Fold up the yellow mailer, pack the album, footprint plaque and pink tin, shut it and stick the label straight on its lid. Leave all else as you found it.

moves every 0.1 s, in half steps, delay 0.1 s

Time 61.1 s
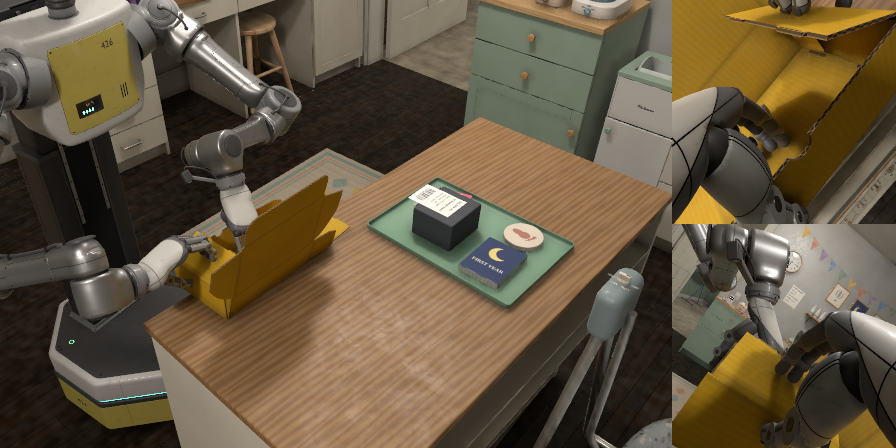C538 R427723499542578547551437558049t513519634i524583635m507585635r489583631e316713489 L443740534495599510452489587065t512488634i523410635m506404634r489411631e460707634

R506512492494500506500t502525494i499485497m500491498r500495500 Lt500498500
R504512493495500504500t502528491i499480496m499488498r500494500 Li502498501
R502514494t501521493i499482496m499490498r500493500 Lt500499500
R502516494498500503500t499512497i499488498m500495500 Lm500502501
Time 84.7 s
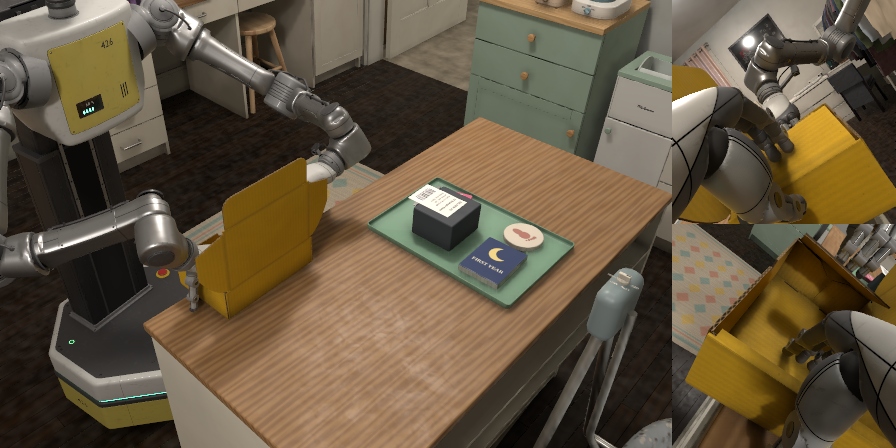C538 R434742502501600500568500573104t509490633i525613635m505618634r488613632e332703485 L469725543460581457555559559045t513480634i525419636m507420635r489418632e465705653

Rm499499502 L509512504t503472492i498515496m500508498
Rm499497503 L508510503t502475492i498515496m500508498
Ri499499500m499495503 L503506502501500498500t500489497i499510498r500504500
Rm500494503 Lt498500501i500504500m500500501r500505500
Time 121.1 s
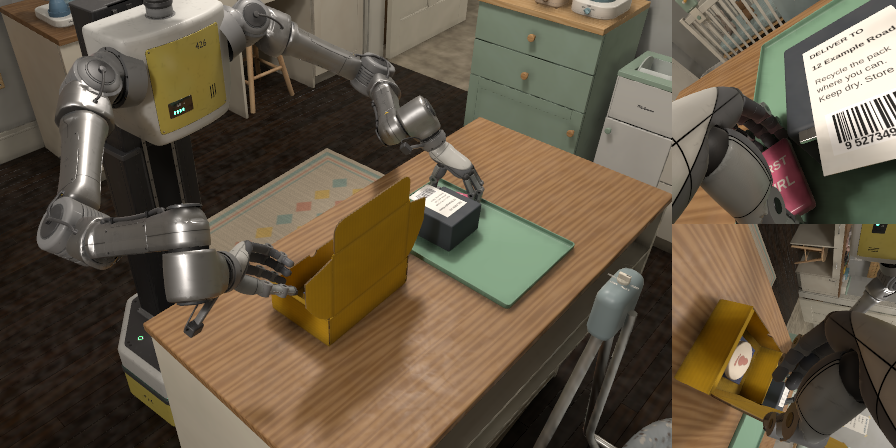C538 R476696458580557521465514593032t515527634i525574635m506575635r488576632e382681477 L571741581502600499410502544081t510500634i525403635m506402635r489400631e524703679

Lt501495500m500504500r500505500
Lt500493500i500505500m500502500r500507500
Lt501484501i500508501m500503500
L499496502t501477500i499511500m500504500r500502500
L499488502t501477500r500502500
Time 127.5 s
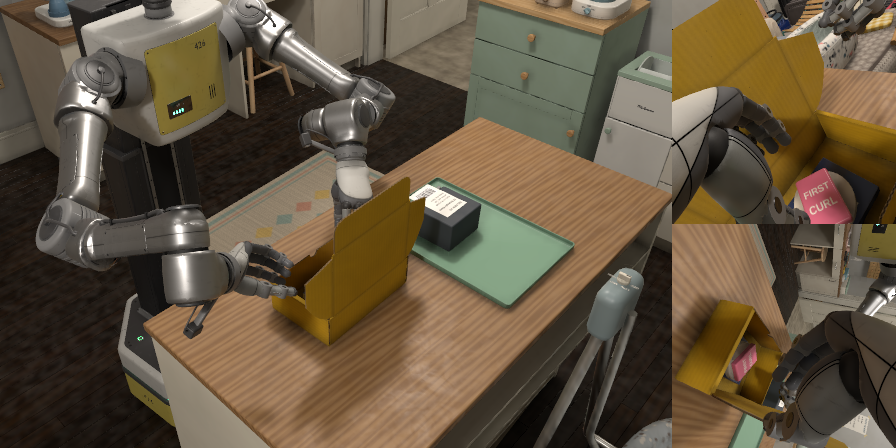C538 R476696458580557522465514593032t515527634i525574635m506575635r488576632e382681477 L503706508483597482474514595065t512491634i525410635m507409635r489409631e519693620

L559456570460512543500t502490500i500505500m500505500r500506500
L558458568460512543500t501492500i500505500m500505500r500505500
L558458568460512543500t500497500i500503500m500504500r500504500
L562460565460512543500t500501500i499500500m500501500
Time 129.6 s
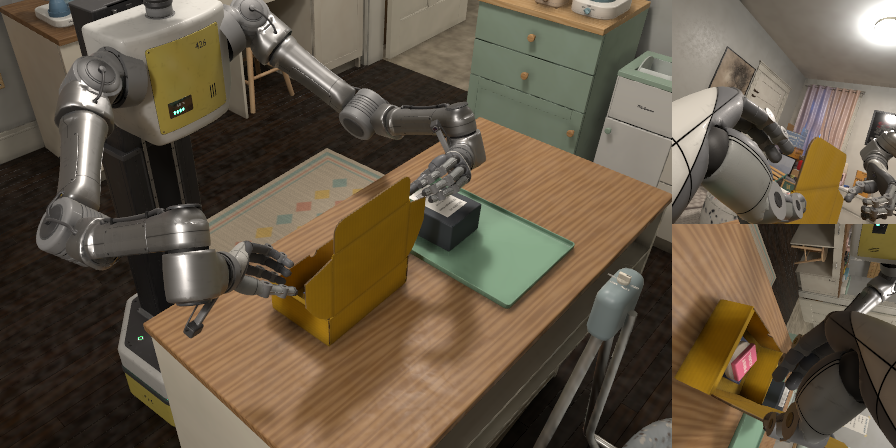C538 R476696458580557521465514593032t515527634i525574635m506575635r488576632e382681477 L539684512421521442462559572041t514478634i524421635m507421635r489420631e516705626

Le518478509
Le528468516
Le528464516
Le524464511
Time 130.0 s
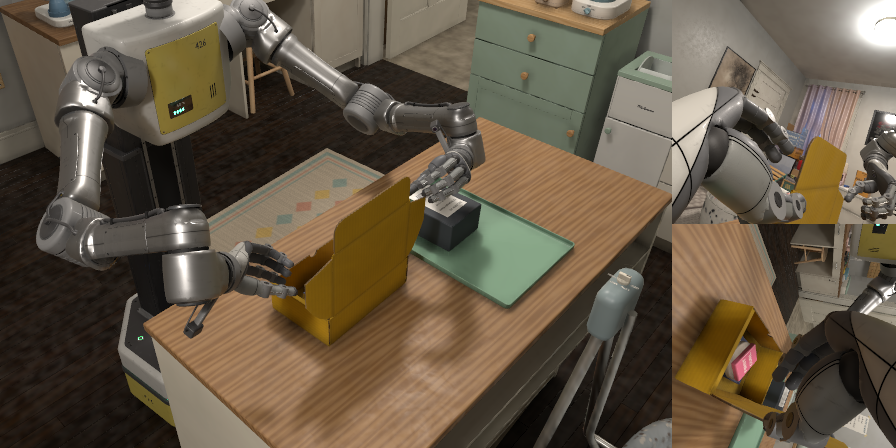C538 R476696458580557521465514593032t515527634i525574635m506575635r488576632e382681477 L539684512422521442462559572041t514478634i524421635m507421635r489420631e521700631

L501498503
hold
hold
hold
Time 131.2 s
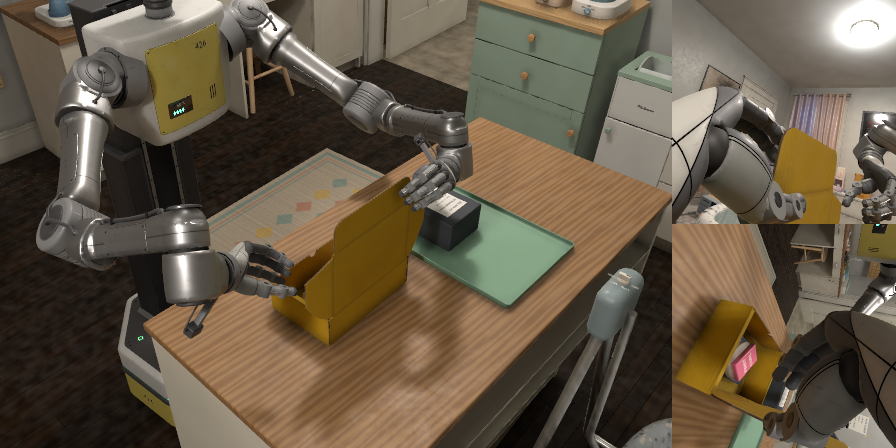C538 R476696458580557521465514593032t515527634i525574635m506575635r488576632e382681477 L530683503425524439473573562041t514478634i524421635m507421635r489420631e518699623

L476496525454500453500e485510483
L470498531454500453500e487514491
L469500532456500454500i501500500e486516493
L469504532456502454500t500499500e487510491
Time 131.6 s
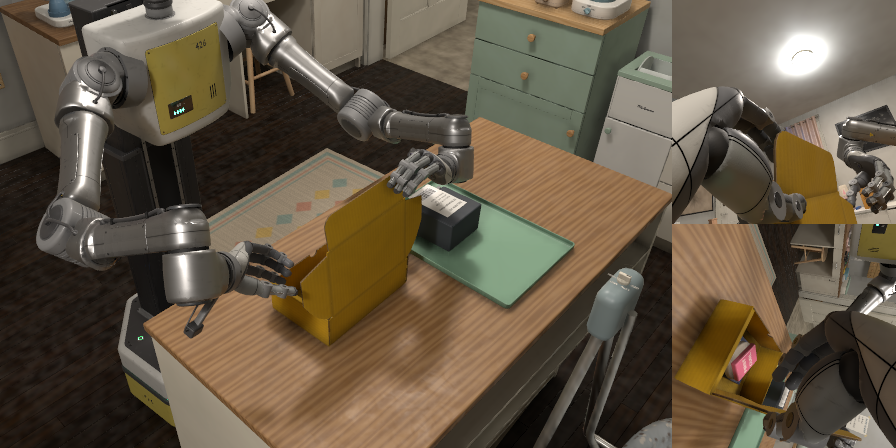C538 R476696458580557521465514593032t515527634i525574635m506575635r488576632e382681477 L525682507436528428506595531042t514478634i524420635m507421635r489420631e513704621

L474506528456502451500e491502484
L480506523456502451500e492494480
L482508519456502451500i502501501e496488478
L483510518454502450500e497486479
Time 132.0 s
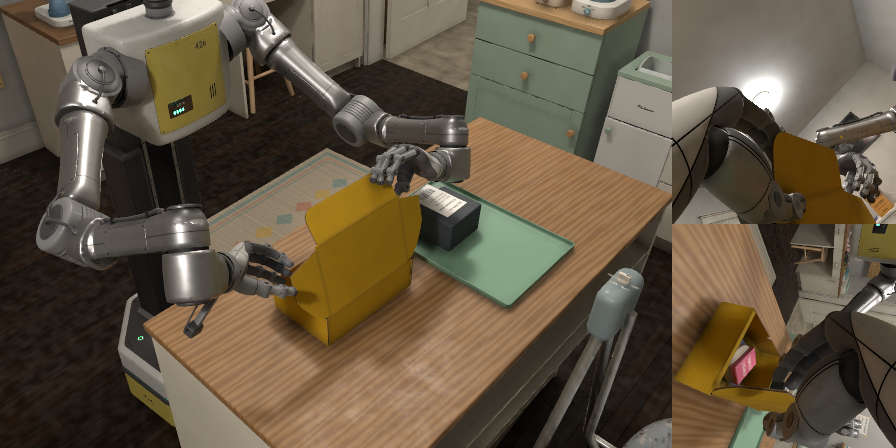C538 R476696458580557521465514593032t515527634i525574635m506575635r488576632e382681477 L521684511444525421536593504041t514478634i524420635m507421635r489420631e512706620

L484512516454502450500e499486480
L486514514456502451500i502500500e499484483
L486516514456502451500
L488518514456500451500i502498500
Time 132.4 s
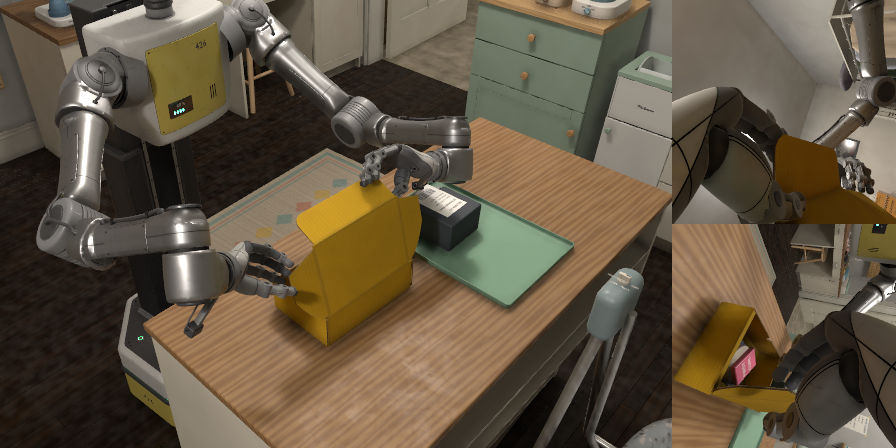C538 R476696458580557521465514593032t515527634i525574635m506575635r488576632e382681477 L518686514451516414565572476039t514477634i524423636m507421635r489420631e511705618

Rm500499500 L489518512456500451500
R498498503 L491518511459502453500t499503501i502496500m500499500r500499500
R492498502 L486508510475502469500t499507501i502492500m500495500r500496500
R483498501500498500500 L483498511t498511500i502488500m500492500r500492500
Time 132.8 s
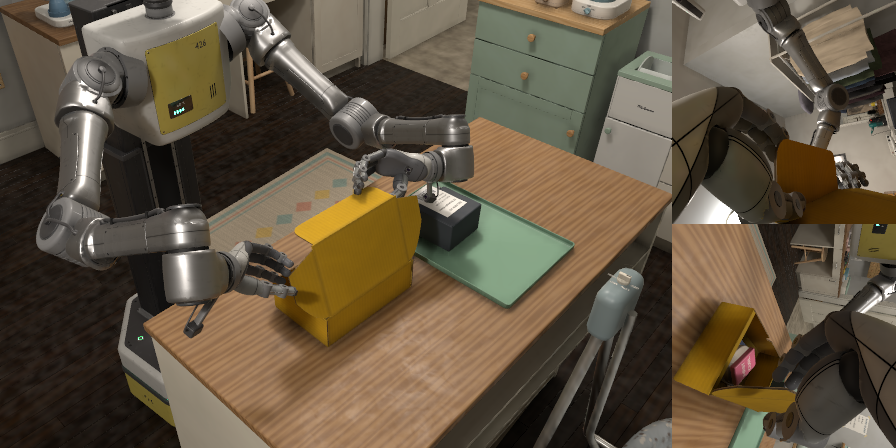C538 R476696458580557522465514593032t515527634i525574635m507576636r488576632e382681477 L517690516455504411584535459041t514478634i525421636m507420635r489420631e510706616

R484496502 L479492513t498514499i501485499m500490500r500490500
R493496503 L486490517498500499500t498512499i499488499m500490500r500489500
L516490537t499506500i498496500
L547490555501500498500t501494500i498504500m500503500r500503500e531484530
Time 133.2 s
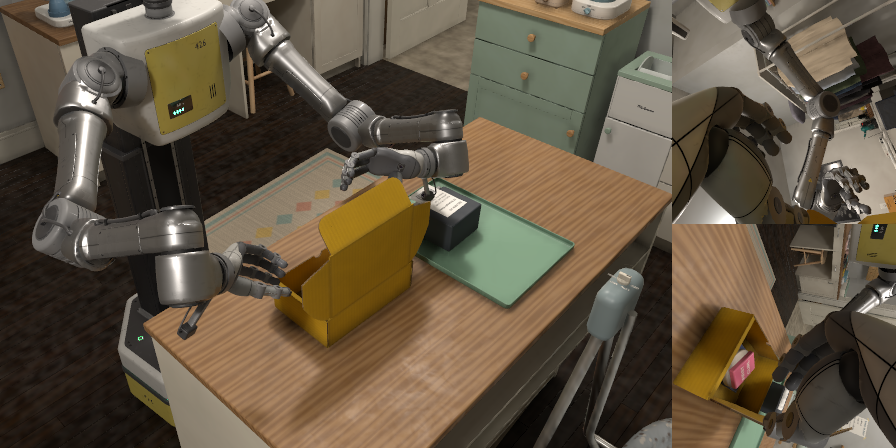C538 R474696457579557522464514592032t515527634i525574635m506575635r488576632e381681477 L513689518455503411586528457069t512492634i526405635m507409635r489409631e509709619

L561492550511498483500t502488500i499509500m500509500r500509500
L560494533521494468500t502488500i500511500m500512500r500512500
L556494520524492461500t502490500i500511500m500511500r500511500
L554496517525492459500t502490500i500511500m500505500r500506500
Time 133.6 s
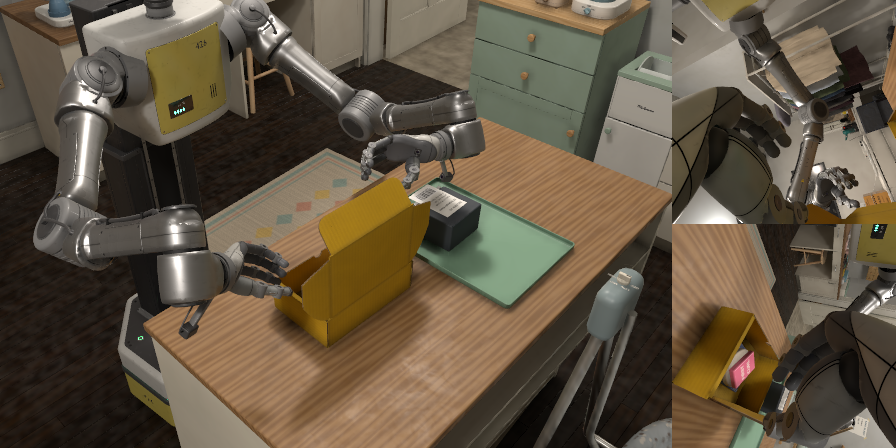C538 R474696458579557522464514592032t515527634i525574635m506575635r488576632e381681477 L525689527458515411590521461053t513484634i525413635m507416635r489415631e516703625

L554502517527492460500i500504500m500505500r500505500
L552508515527492460500t500498500i500504500m500504500r500504500
L543522507527492460500t500501500i500500501m500501500
L530530498525492462500t500493498i500505499m500502499
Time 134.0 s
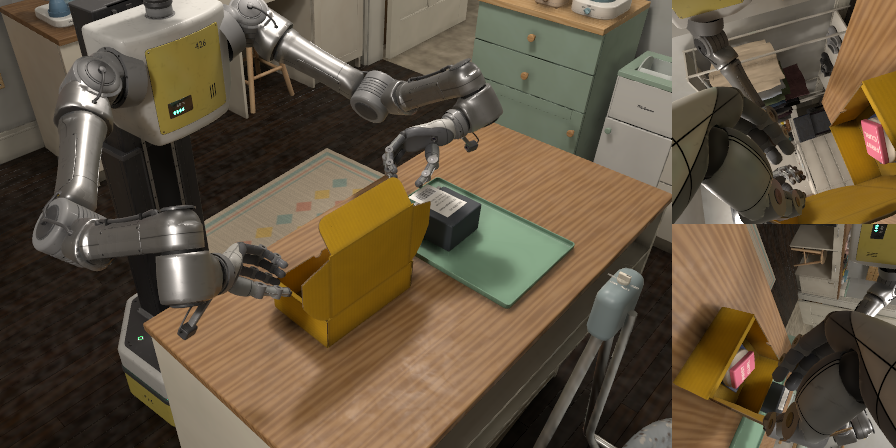C538 R474696457579557522464514592032t515527634i525574635m506575635r488576632e381681477 L537691530472543414595500469036t514474634i525422635m507424635r489423631e524691627

L514522497515494474500t500499500i500501500m500501500
Lt500499500i500502500m500501500
L499500504t500492499i499505500m500503500
Lt500501500i500501500m499500500
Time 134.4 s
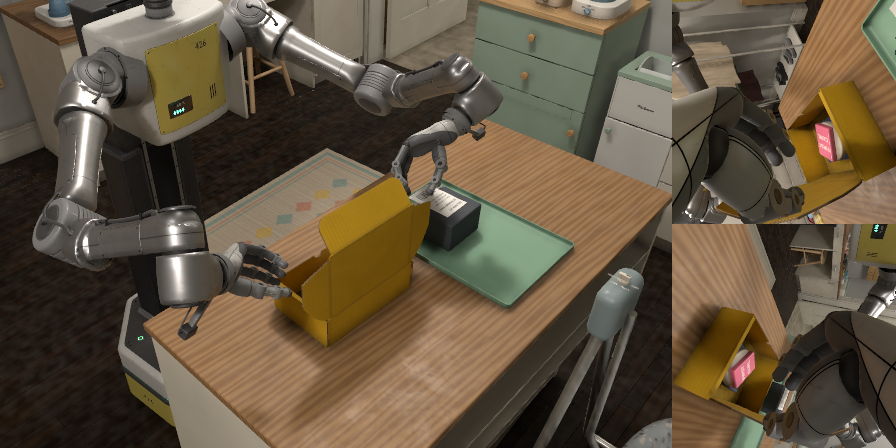C538 R474696457579557522464514592032t515527634i525574635m506575635r488576632e381681477 L542696529484557419595486471032t515473634i525424635m507425635r489425631e525688627

R502500504500502500500 L501500498m500499500
R515510510500510500500 L508508477502502501500t499505501
R531520518502518501500 L514516457502506501500
R538526518502516501500 L505526448
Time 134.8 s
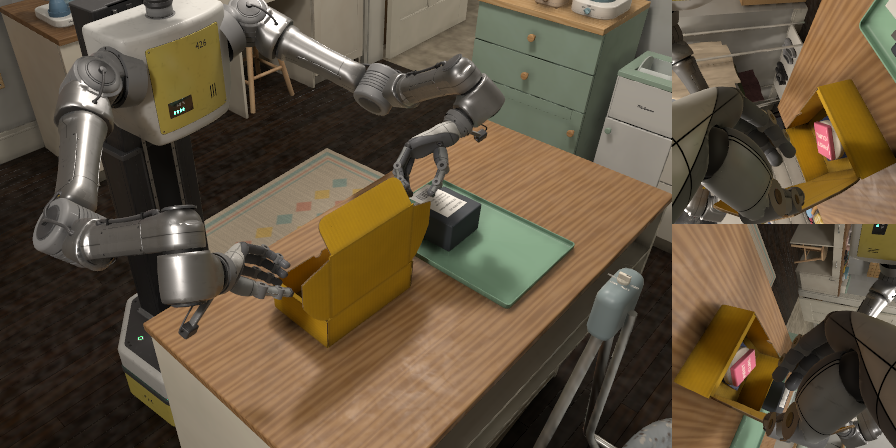C538 R475697458580557520467514593032t515527634i525574635m506575635r488576632e380682477 L543697527483557419595486471032t515473634i525425635m507425635r489425631e524685624

R539528517500510500500t500502500i500499500m500498500r500498500 L491532453t500499500i500501500m500501500r500502500
R528518512500506500500t501505500i500496500m500495500r500495500 L487524470t501495500i500504500m500505500r500505500
R515508510500504500500t500501500i500496500m500495500r500495500 L492510487i500504500r500505500
R509502508t500498500i500495500m500495500r500494500 L493504496500496500500t501496500i500504500m500505500r500505500
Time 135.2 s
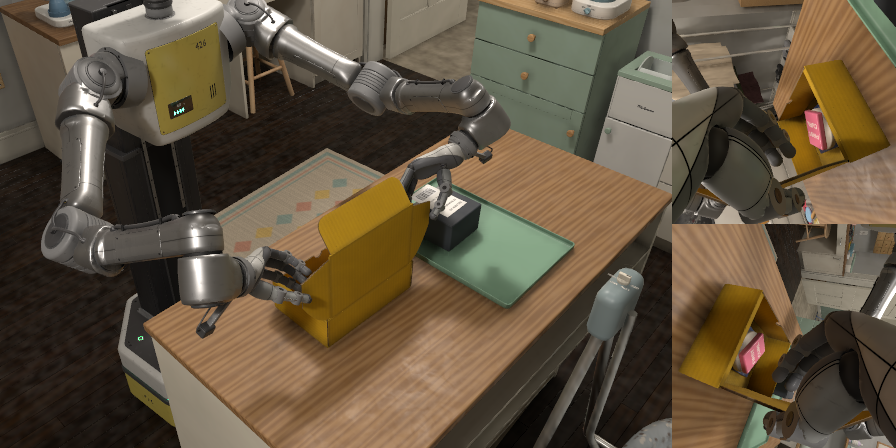C538 R483703460581557514475513596028t515529634i525573635m506572635r488573632e382687479 L543703517481557420594487468029t515472634i525427635m507426635r489427631e521680613

R507504507500502500500i500495500m500495500r500494500 L493502496t501496500i500504500m500505500r500505500
R508506506500504500500i500495500m500495500r500494500 L493504496500496500500i500504500m500505500r500505500
R507506507500504500500i500495500m500495500r500494500 L493506496500496500500t501497500i500505500m500505500r500505500
R504500508500504500500i500495500m500495500r500494500 L493504500500494500500t501497500i500505500m500505500r500505500
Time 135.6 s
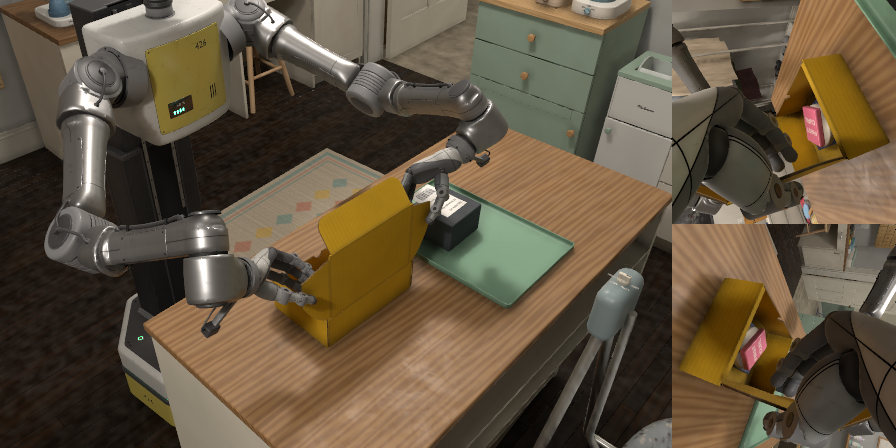C538 R485704461581557512477512597023t515527634i525567635m506566636r488566632e383688480 L542704515483557420595487471018t516467634i525432635m507433635r489433631e520681612

R499498509502506501500i500495500m500495500r500494500 L494498506500494500500t501496500i500505500m500505500r500505500
R496496509502508501500i500495500m500494500r500494500 L494496508500494500500i500505500m500505500r500505500
R497498508500508500500i500495500m500494500r500495500 L493496507500494500500t501496500i500505500m500505500r500506500
Ri500495500 L495498504499494502500t500501500i500505500m500505500
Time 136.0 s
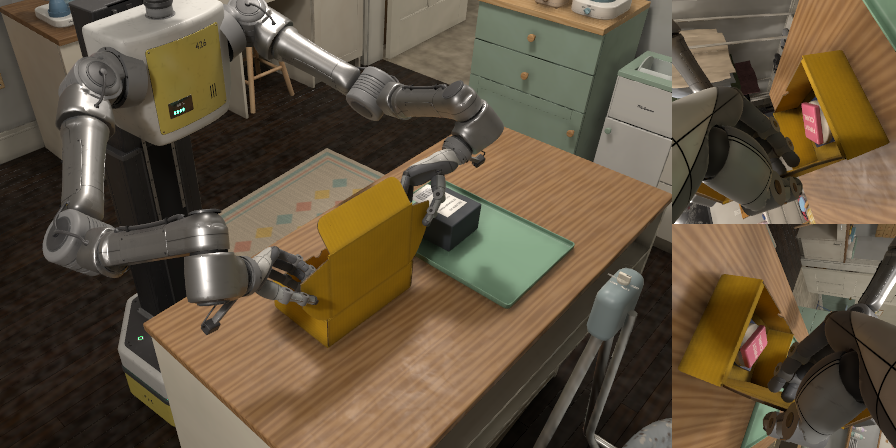C538 R486705462581558509482511598017t515527634i525560636m506559636r488558632e381689480 L541705515486558420596487475008t516463634i525438635m507439635r489440632e520684615

Rt501506499i500498499m500499499 L498498503499498502500i500505500m500504500r500500499
Rt501514498i499495498m500498498 Lt501494498i499502499m500501499r500503499
Rt502519496i498493497m500496498r500496500 Lt502485496i499504497m500501498
R499496504t501517495i499493497r500496498 Lt502481494i499506496m499503497r500502499
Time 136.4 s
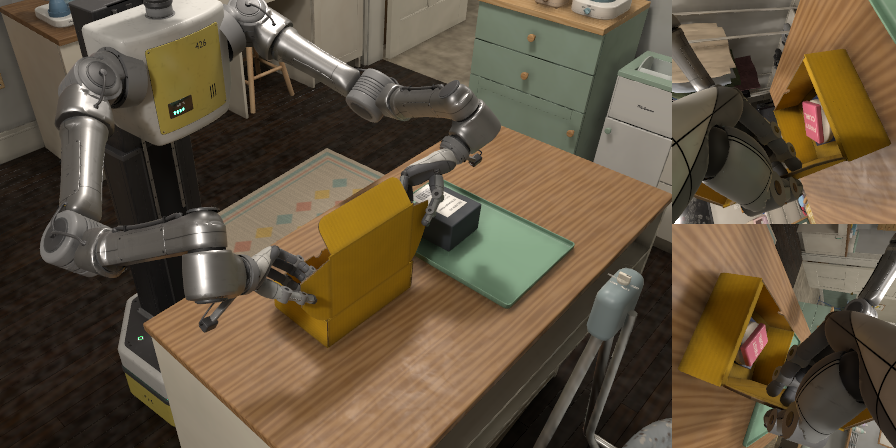C538 R486705462581558507483512598005t516534633i524554634m506555634r488556632e380690480 L541705515488558419596488477003t516462634i524444635m507442635r489442632e520686616

Rt501514496i499495498m499494498r501494497 Lt501485495i499506497m499504498r500504498
Rt501513496i499495498r501494497 L500498507t501486496m499505498
Rt500513496r500495498 Lt501487496i498507498m500505498r500503499
Rt501514496i499494498m500493497r500496498 Lt501487496
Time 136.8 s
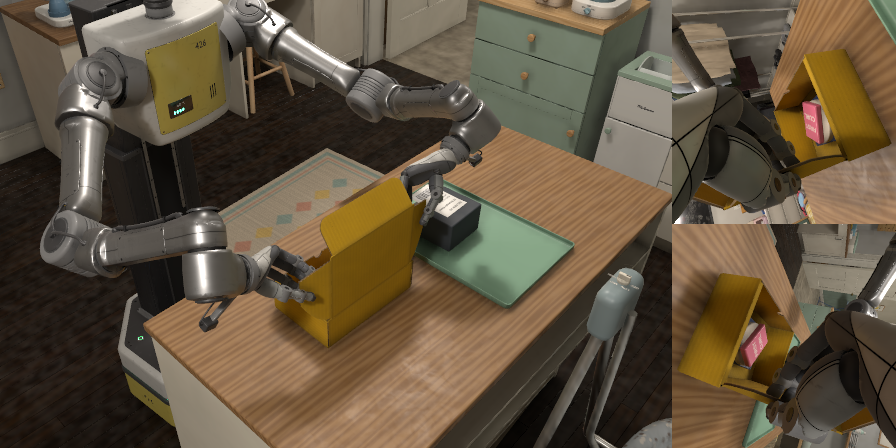C538 R486705462581558507483512598000t516536633i524552633m506554635r489555632e380690480 L541705515487558419596488476000t517459633i524444634m506442635r489443631e520686616

Rt501514496 Lt501486495m500506498r500504498
Rt500514496 Lt501486495i499507497
Rt500514496 Lt500486495
R500498500500496500500t500514496 L502498504500502500500t500486495m500505497r500503499
R503498495498488499500t500514496r500497499 L506498502498510499500t500486495
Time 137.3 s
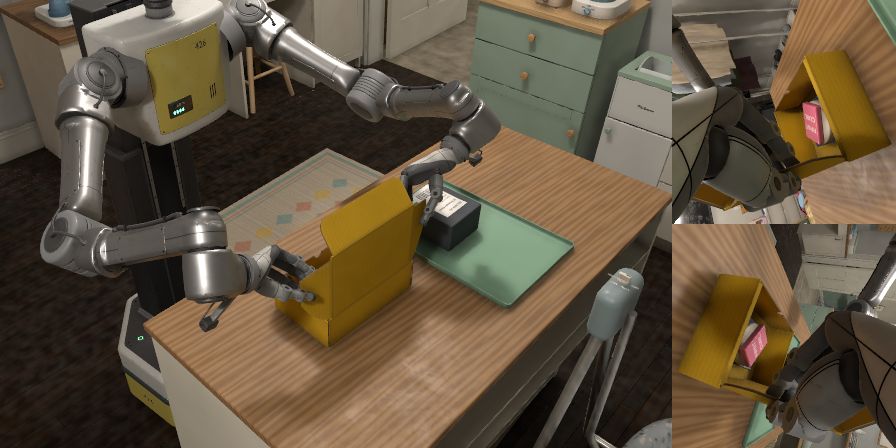C538 R486705462581558508482512598000t516536633i524551634m507554635r489554632e381689480 L541705515487558419596488476000t517459634i524444635m506443635r489443631e520685615

R503498499498494499500t500514496 L501498503498504499500t500486495
R498498511501512503500t500514496 L491498506502488501500t500486495
R494498520502526504500t500514496 L482496512503474502500t500486495e506548542
R494498523503528502500t500514496 L478496512502470504500t500486495e503552545
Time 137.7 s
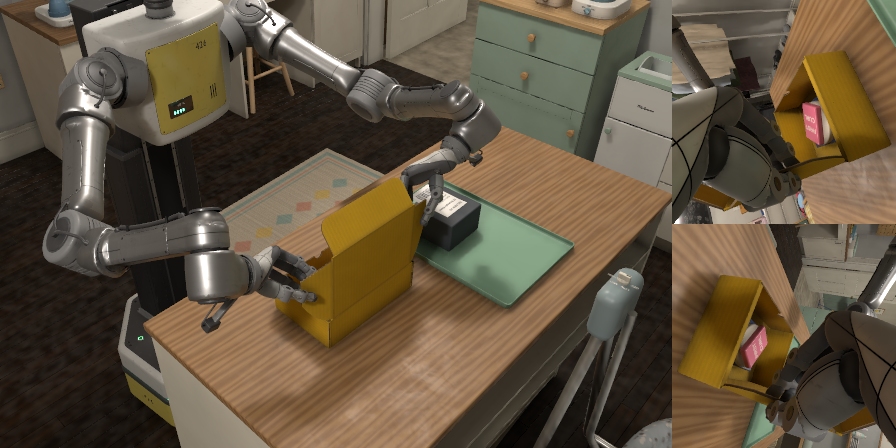C538 R486705463581559506484512598000t516536634i524551634m507553635r489554632e382689480 L540705515489558419597488479000t517459634i524445634m507443635r489443631e520686616

R496498521503528502500t500514495i499495498e460516502 L477498509502470504500t500486495e498548539
R498498521506528502500t500514495 L478498504501470506500t500486495
R499498523506528502500t500514495 L476498503501470506500t500485495
R502498523504526501500t500515495i499496498 L476498501501470506500t500485495
